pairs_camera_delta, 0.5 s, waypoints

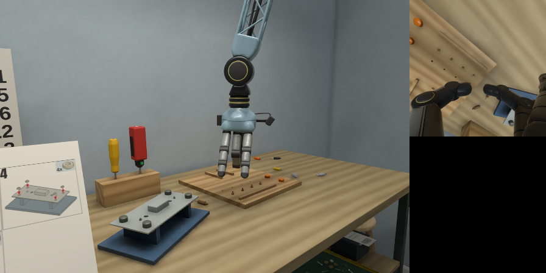R 101 87 893, 0 99 17, -22 16 -96, 21, tips 0 -24 158, 30 124 157, 0 21 160, -30 124 157. Camera 349, -2 -99 -17

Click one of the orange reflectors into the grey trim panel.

position x=+161 y=+3 z=+131 rotation rx=+0.4 ry=+21.6 rz=+2.6 grip=-1 thumb thumb_x=+0 thumb_y=+0 thumb_z=+0 index index_x=+0 index_y=+0 index_z=+0 middle middle_x=+0 middle_y=+0 middle_z=+1 ring ring_x=+0 ring_y=+0 ring_z=+0
